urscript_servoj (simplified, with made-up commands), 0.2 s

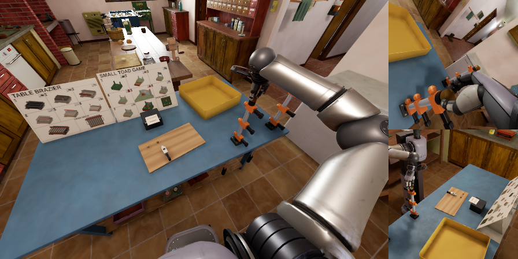R joints 136 62 55 88 -107 -92 80, 523 -398 326, -1 1 -100, 47 -88 -1, 23, tips 14 21 104, 20 57 105, 5 58 105, -8 35 48. Torso joints 828. Base. Head -15 49. Camera 127 -22 658, 64 -17 -75, -26 -97 0
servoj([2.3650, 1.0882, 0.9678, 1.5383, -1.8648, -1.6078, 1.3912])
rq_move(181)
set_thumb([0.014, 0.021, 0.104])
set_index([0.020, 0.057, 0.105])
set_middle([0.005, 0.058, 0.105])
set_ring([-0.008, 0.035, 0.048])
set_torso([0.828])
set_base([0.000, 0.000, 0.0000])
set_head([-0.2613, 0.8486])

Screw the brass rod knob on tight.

servoj([2.2838, 0.8949, 0.9375, 1.3284, -1.7767, -1.8268, 1.8158])
rq_move(228)
set_thumb([0.013, 0.028, 0.102])
set_index([0.019, 0.053, 0.104])
set_middle([0.005, 0.054, 0.104])
set_ring([-0.008, 0.036, 0.047])
set_base([0.000, 0.000, 0.0001])
